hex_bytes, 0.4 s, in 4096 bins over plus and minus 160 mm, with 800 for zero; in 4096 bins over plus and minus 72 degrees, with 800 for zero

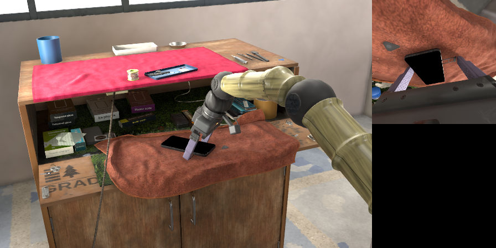R 16 535 1047, -37 91 18, -47 -1 -88, 110. Camera 555, -1 40 92, 100 3 0

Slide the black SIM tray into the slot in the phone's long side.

7FD7E280B80C7FE7FB14F
